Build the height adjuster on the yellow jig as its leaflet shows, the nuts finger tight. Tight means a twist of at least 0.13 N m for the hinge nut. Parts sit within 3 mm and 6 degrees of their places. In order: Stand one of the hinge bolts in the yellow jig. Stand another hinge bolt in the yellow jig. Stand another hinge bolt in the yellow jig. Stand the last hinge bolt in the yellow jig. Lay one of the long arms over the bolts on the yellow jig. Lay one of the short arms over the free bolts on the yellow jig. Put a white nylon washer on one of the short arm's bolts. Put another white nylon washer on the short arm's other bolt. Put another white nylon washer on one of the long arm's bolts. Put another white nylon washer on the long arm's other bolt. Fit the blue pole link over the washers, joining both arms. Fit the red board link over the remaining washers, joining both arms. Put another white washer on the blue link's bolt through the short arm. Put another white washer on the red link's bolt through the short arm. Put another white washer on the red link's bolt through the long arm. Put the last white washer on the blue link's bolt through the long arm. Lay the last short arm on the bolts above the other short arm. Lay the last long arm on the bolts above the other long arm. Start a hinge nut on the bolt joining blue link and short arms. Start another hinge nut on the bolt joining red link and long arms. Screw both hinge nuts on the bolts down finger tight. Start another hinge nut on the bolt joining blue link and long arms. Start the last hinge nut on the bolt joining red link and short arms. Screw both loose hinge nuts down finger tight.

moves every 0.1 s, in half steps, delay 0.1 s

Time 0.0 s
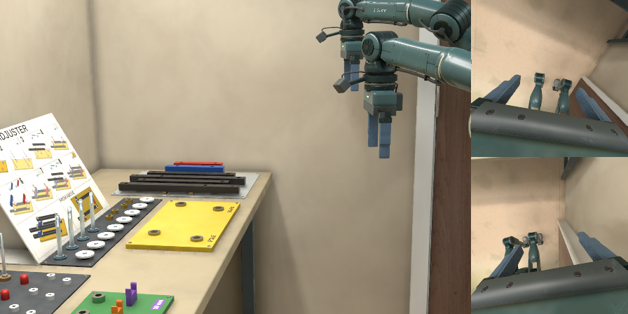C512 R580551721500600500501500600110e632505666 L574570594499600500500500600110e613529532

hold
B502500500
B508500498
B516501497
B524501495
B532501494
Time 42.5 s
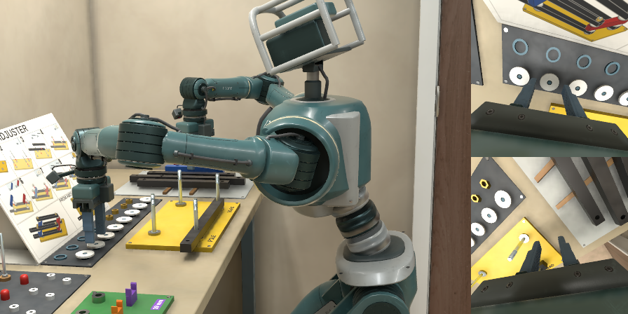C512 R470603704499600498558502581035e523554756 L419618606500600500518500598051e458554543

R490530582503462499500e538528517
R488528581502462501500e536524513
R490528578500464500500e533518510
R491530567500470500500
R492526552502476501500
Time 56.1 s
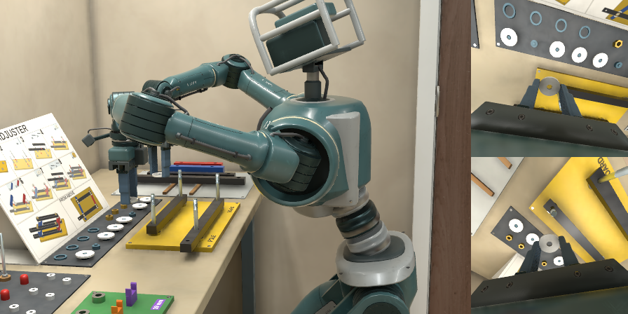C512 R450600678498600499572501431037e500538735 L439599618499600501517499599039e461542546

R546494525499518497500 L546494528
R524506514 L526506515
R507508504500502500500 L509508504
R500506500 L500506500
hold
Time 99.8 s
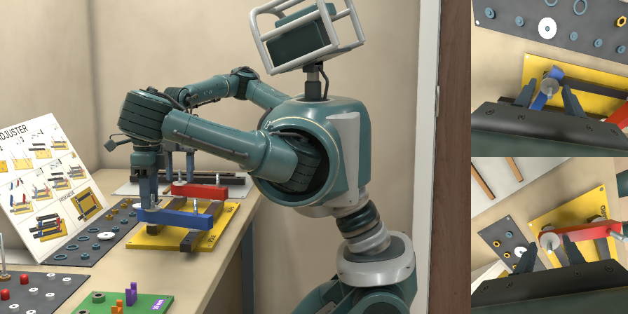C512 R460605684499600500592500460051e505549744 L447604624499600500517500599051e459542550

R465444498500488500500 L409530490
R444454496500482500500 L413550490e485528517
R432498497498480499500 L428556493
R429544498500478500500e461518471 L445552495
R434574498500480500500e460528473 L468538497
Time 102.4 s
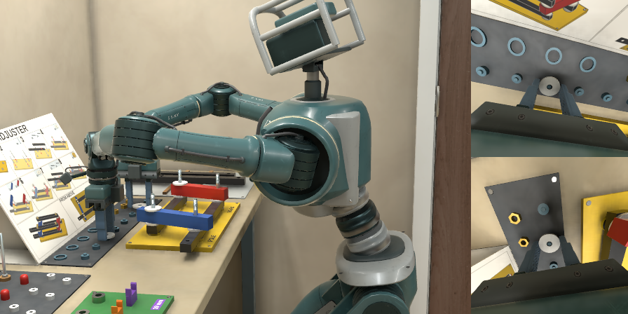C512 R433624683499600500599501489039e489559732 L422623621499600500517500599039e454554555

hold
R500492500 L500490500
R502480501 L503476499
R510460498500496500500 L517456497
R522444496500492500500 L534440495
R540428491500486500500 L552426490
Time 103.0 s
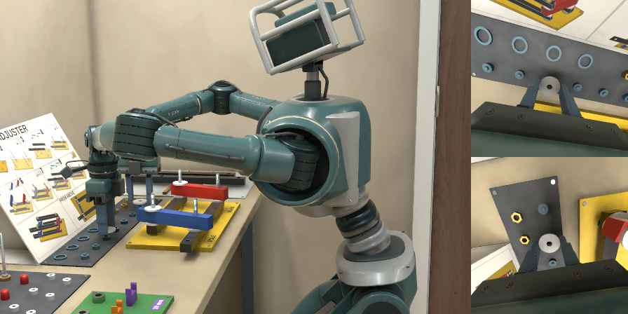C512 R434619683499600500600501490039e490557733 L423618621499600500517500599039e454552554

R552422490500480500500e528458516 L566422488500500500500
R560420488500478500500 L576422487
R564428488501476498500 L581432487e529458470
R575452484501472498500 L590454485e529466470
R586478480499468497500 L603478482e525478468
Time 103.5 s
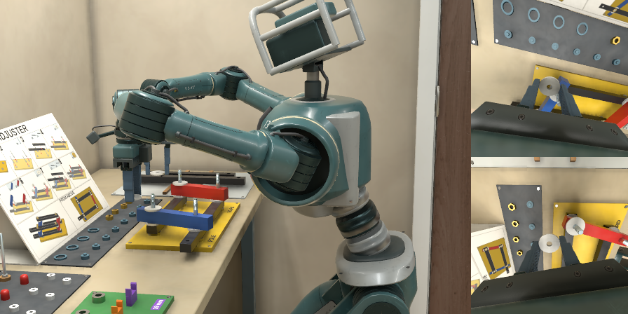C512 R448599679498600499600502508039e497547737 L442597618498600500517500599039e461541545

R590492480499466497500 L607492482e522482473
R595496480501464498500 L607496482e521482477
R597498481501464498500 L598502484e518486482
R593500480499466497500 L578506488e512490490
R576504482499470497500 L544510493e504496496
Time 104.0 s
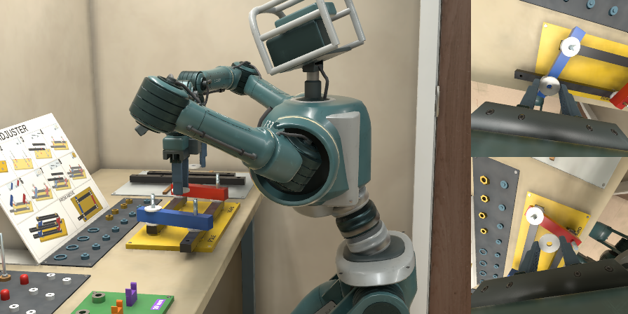C512 R473595674499600499591502540039e504544742 L470595613498600500517500599039e467535538

R557508488500478500500 L514512498
R532512494500488500500 L502508501
R511512496 L500504500
hold
hold
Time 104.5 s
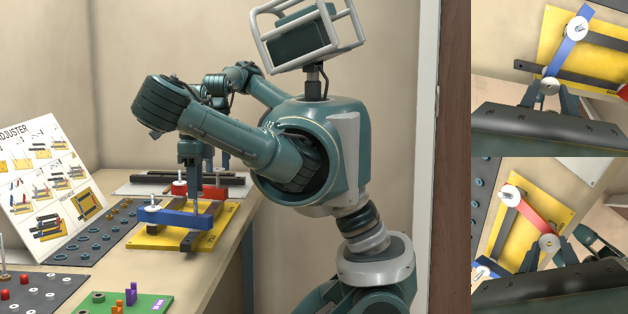C512 R486598671499600499583501555039e506544744 L476597612499600500517500599039e468535538

hold
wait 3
R500504500 L500502500
R500506500501500498500 L500506500501500498500
R500512500 L501512498
R500514500 L501516498
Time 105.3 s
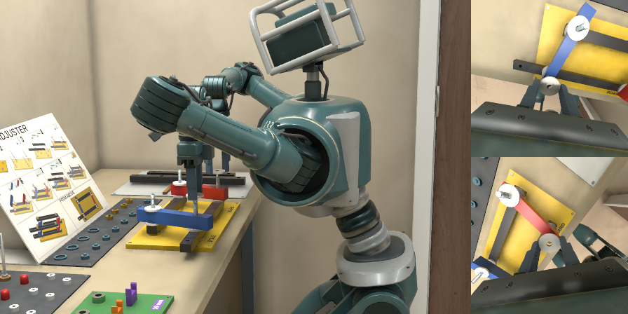C512 R486599671500600500583500555039e506545744 L475598612499600501517500599039e468536538

R500514500 L500514500
R499510502 L499510502
L500506500
R500502500
hold
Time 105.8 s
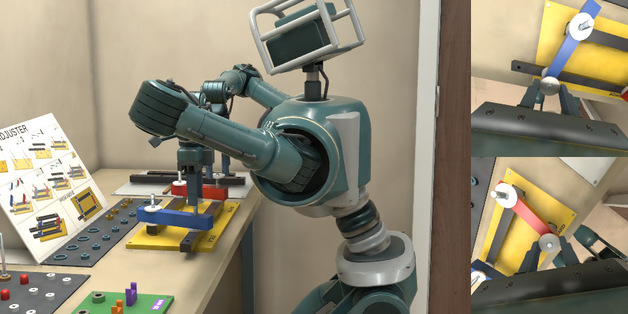C512 R486601671500600499583500555039e505546744 L476601612500600501517499599039e467537538

hold
R500510500 L500510500
R500522500 L500522500
R500530500 L500530500
R500530500 L502530501
R500520500 L502522501
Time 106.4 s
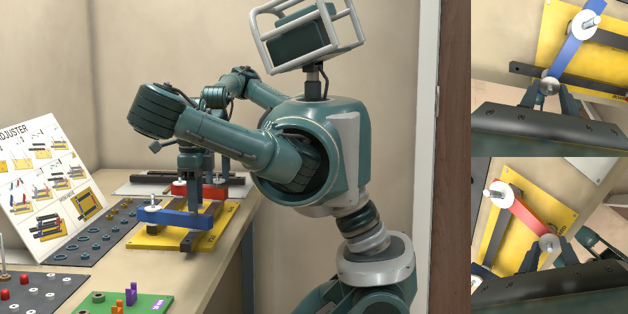C512 R486606671500600500583500555039e504548744 L475605612500600500517500599039e465539538

R500510500e501500503 L500510500
R500504500e502496501
Re501500503
hold
hold
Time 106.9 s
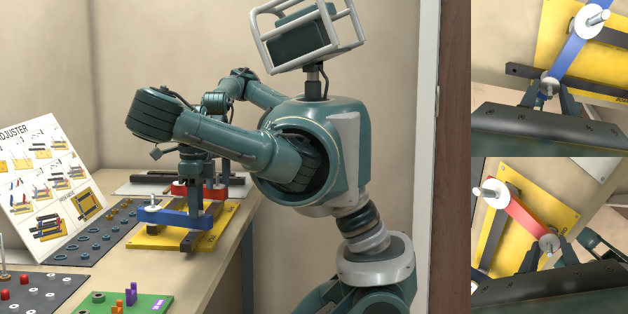C512 R486608671500600499583500555039e504549744 L476608612500600501517500599039e464540539

R500502500500500500512 L500500500500500500512
hold
hold
hold
R500494500 L500496500
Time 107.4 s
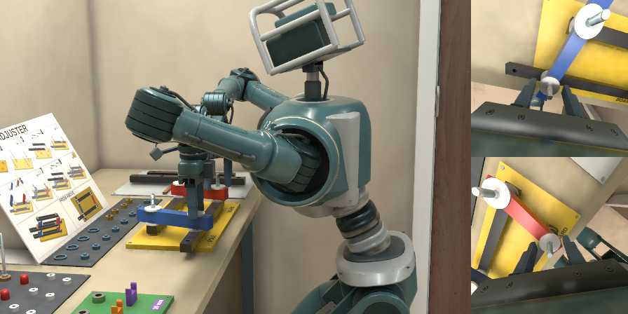C512 R486609671500600499583500555051e504549744 L476608612500600501517500599051e464540539

R500486500 L500488500
R499472502 L498474499e511484496
R500458504 L497460501
R497446519500494500483 L488448510500498500479
R493438541500488500500 L476442521500496500500
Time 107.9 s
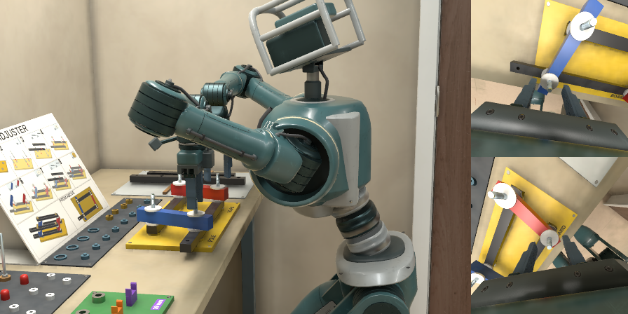C512 R486601672500600499583501556051e505547744 L475601612499600501517499599051e466537538

R488456568498482499500e559506539 L457454537500490500500
R484494590501476498500 L436480553500486500500
R480520602501472498500 L422502562500486500500e475498563
R479528604500472500500 L420512565499484502500e475502568
R480528606502472501500 L419516567499484502500e474508570
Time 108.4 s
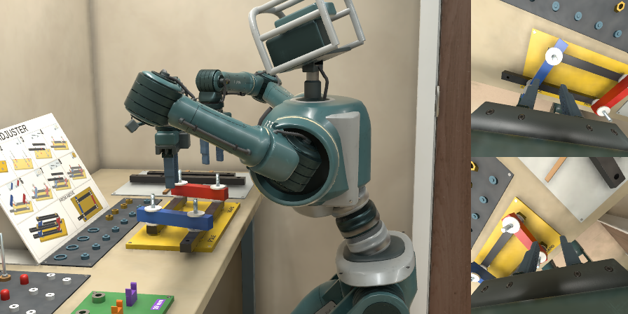C512 R482597694501600498569501572037e521552755 L459593625500600500506500600035e463534548

R481528605502472501500 L420520565501484503500e476514571
R481528605502472501500 L421528563502484501500e478520570
R481528605502470501500 L425538561502486501500
R479528604502470501500 L427546560501486503500
R478528606502472501500 L427552560499484502500
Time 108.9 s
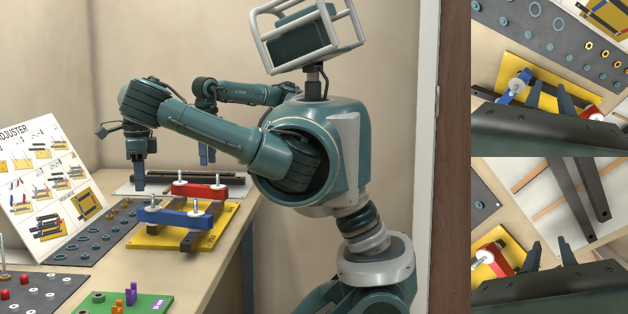C512 R477604723500600499547501588034e539563761 L438601643500600500491500600030e457539568

R479526604502472501500 L427550560499486502500
R480528606502470501500 L426552559501486503500
R481528596502474501500 L436550553501488503500
R482528580502478501500 L446546545501490503500
R488524555502484501500 L465536529502492501500
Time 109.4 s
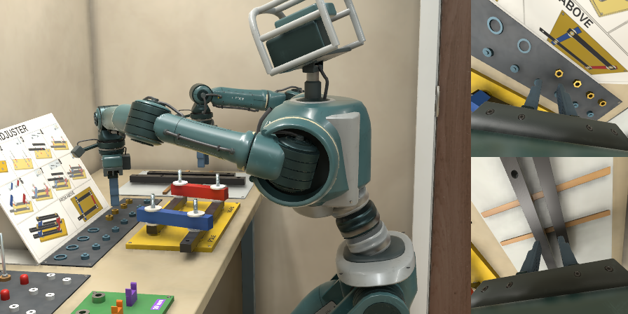C512 R473612751500600499523501597034e546567762 L420614658500600500478500598030e454552590

R495516524 L485524513
R498510504 L495512502501500503500
R498504499500500500500 L498504499
hold
hold
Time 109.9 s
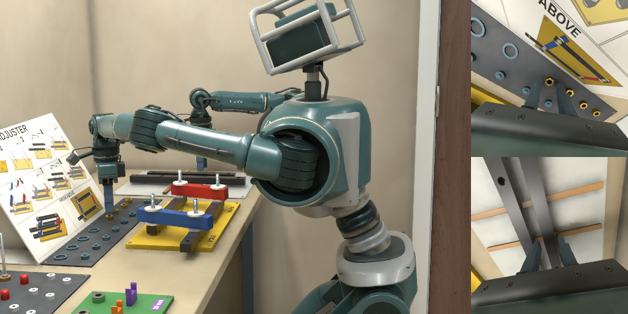C512 R471615756500600500518500598034e546568762 L416618661499600500476499597030e455557597

hold
R501506498 L500508500
R500514500502500501500 L500518500
R500524500 L500524500500502500500
R500530500 L499524502500502500477
R500528500 L500514500
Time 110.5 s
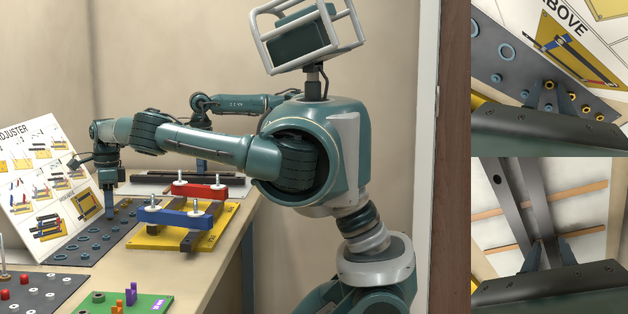C512 R471619756500600500518500598034e546569762 L416622661499600500477499597028e455559597

R500520500e503498499 L500504500
R500510500e501494498
R500504500
hold
R500500500500500500479
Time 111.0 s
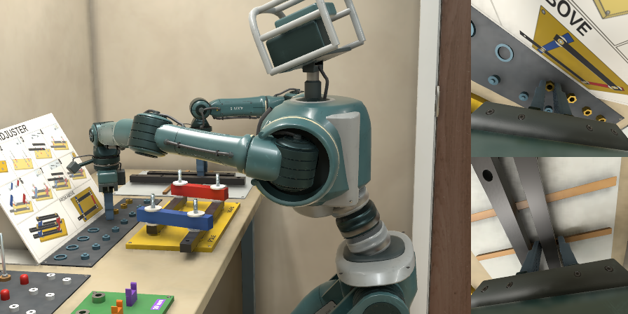C512 R471623756500600500518500598034e546568762 L416624661499600500477500597016e455560597

hold
hold
hold
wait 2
R500490500 L500492500
R499480497 L501482498500498500500
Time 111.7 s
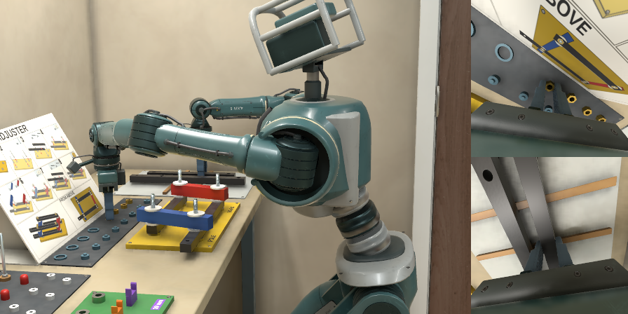C512 R471623756500600500518500598025e546568762 L416623661499600500477499597016e455560597

R497466487499504502500 L503470481500494500500
R497458474500510500500 L505464462500488500500
R491458446502520501500 L507466437500480500500e492460431
R486462421501532503500 L512468414500474500500e494456410
R485466410499536502500 L514468402501470498500e501456400
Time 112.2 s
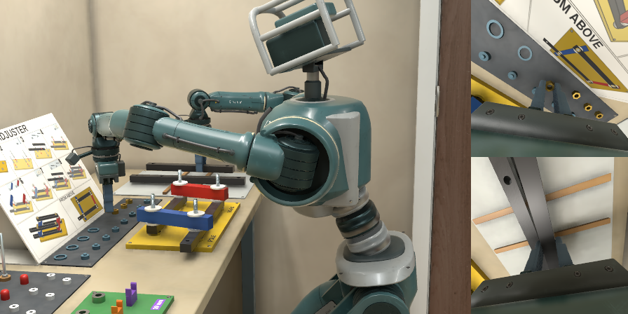C512 R471615750500600500527500596025e544567762 L417616653499600500468499595016e453553587

R486468408500536500500 L514468402499470497500e508466403
R488468409500536500500 L513468403499470497500e514472406
R487468411499536502500 L514470402499470497500
R485468410499538502500 L514468402498470499500
R486468408500538500500 L514468402498468499500
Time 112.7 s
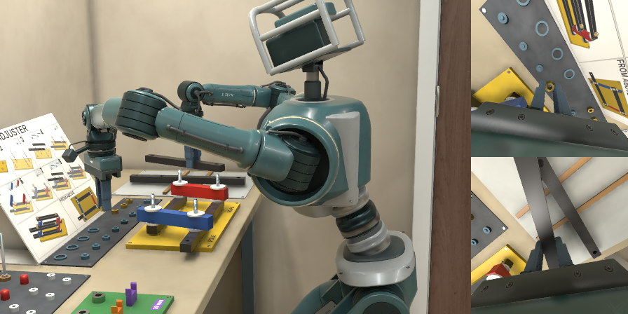C512 R466606724500600501559500581025e531562760 L421607626499600501443499582016e456543560

R487468411500536500500e438464471 L514468402500468500500
R487468411499536502500 L514468402500470500500
R486472408499538502500 L514468402498470499500e545490424
R486478408499538502500 L514470406499470497500e546492431
R485484410499536502500 L510476427499478497500
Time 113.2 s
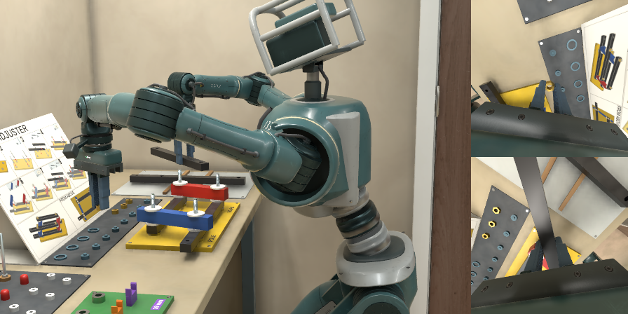C512 R462598699500600500584500555025e514554752 L425598598499600501421499561016e466540536

R485490410500538500500 L508482448500476500500
R487496411500538500500 L505492473498446499500
R487494411499536502500 L500498491498414499500
R485494410499536502500e450472435 L498500499500400500500e505484507
R486494408500536500500e453472429 L499500502500396500500
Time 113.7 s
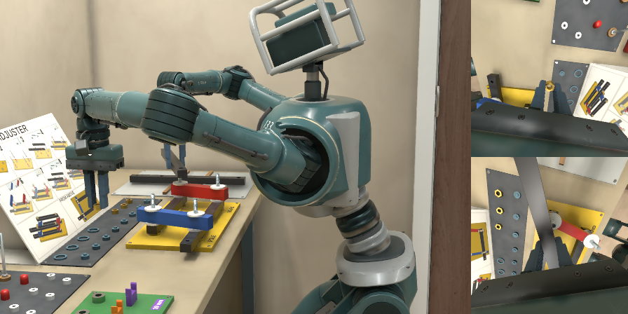C512 R458595674500600500598500522025e497547737 L427595586500600500402500519016e473539527

R486494408500538500500e454476426 L500500500500394500500
R486496412499536502500 L500500500499394502500
R488500425499530502500 L500498500500396500500e500500500
R492504440500524500500 L502500501500394500500
R494508468500514500500 L500502500500394500500
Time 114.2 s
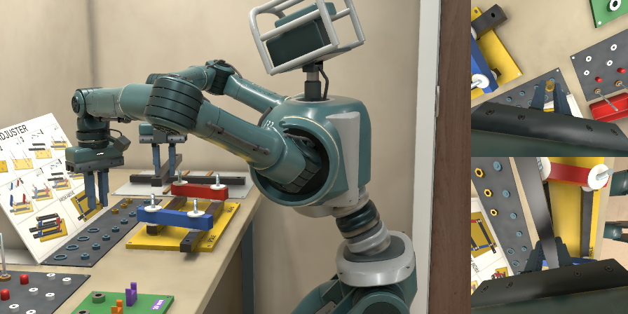C512 R454595649500600499599500488025e485541718 L426594586499600501431500427016e474535528

R498510490 L499498502500394500500e498504499
L499498502500394500500
L501500498500402500500
L503500499500438500500
L502500501
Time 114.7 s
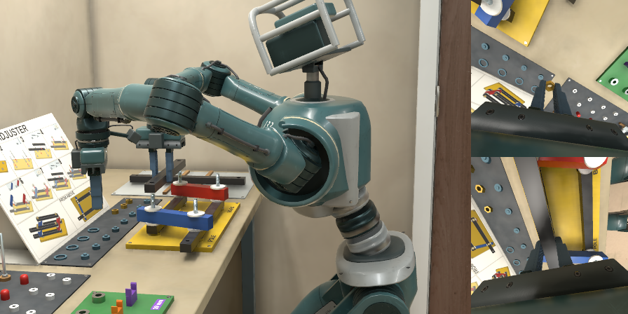C512 R453597645500600499598500482025e484542714 L426594586499600501523501403016e474535529

R500498500503500499500
L498500499500500500500
L500500500
L500500500
hold
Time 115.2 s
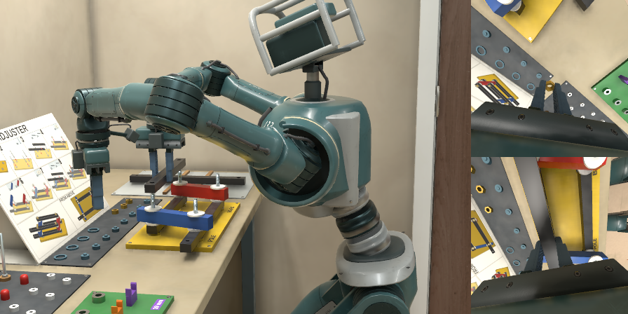C512 R453597645500600500598500482025e483541714 L426595586499600501532501405016e474535529

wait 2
R500502500
R500506500499500502500
R500510500
R502512501
R502512501
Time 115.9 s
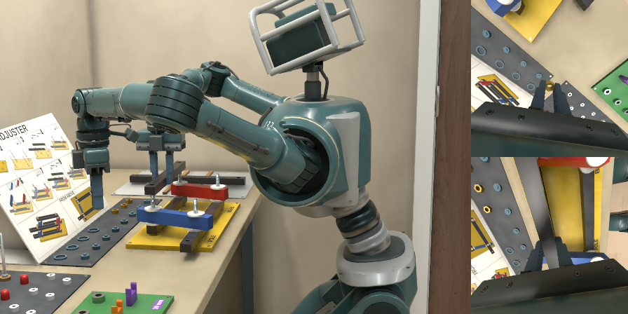C512 R453599645499600499598501482025e483542714 L426595586499600501532501405016e474535529

R500510500
hold
hold
hold
R500510500
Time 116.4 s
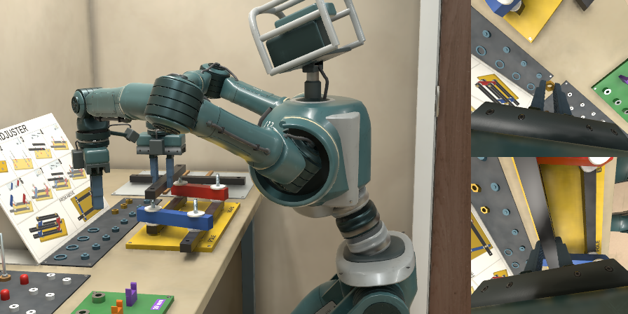C512 R454600645499600499598501482025e483543714 L426595586499600501532501405016e474535529

R500520500
R500526500
R500522500
R500516500
R502508501
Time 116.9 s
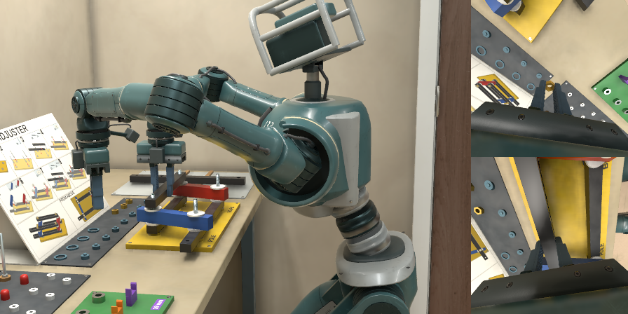C512 R453606645499600499598501482025e482546715 L426595586499600501532501405016e474535529

R502502501
R500500500
hold
hold
R500502500500500500510
hold
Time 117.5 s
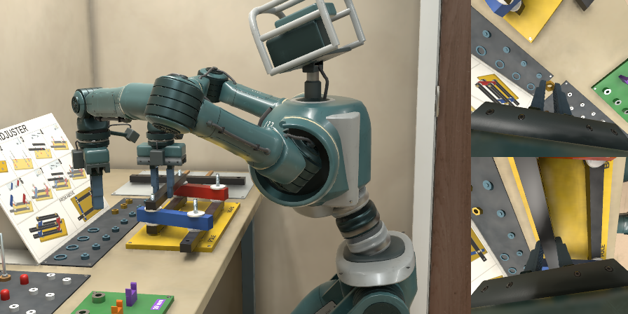C512 R454607645499600499598501482026e482546715 L426595586499600501532501405016e474535529

hold
hold
R500494500
R500484500
R502468510500506500500
R501452525500512500500
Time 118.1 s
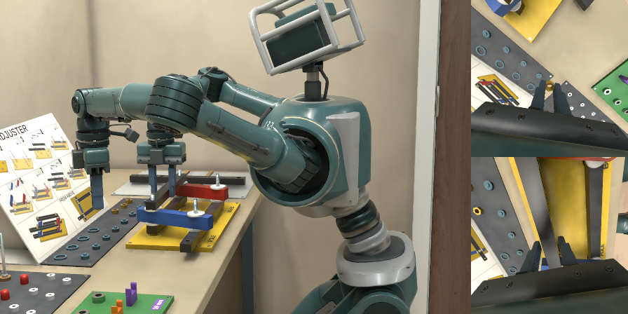C512 R454606645499600500598501482035e482546714 L426595586499600501532501405016e474535529

R503456544500520500500
R504476564500528500500e535484551
R503494578500534500500e541492561
R504498581500536500500
R506498581500536500500
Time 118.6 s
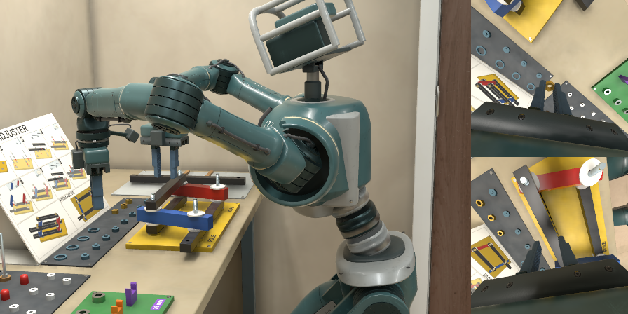C512 R454597659499600499592501461035e490541726 L426595586499600501532501405016e474535529

R505500583500538500500
R505500583500538500500
R504500581501536498500
R504500581501536498500
R503500582500536500500e549508540
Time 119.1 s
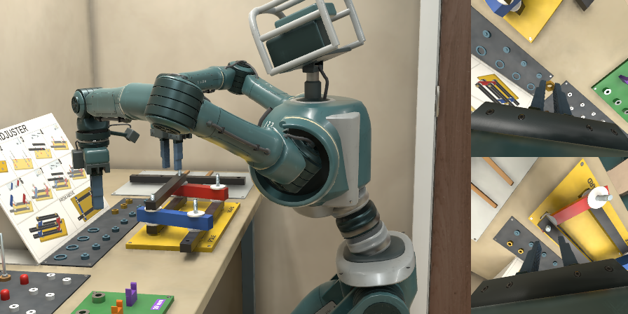C512 R456597682499600499573500431035e503544741 L426595586499600501532501405016e474535529

R503506582502536501500e550508539
R504516581502536501500e546516534
R504522581501536498500e545520531
R504524581501536498500
R505526583500538500500
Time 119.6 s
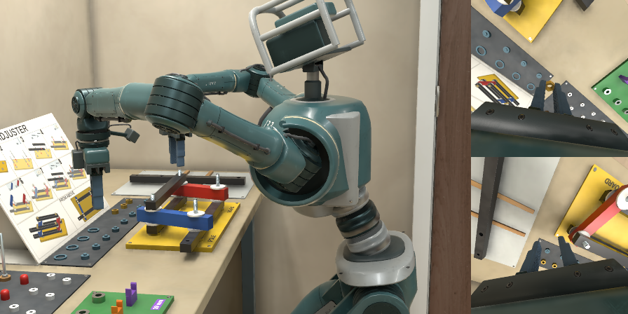C512 R457600704499600499545500411035e516548751 L426595586499600501532501405016e474535529

R504526581502536501500
R504526581502536501500
R506526581500536500500
R504524581500536500500
R503524582501536498500
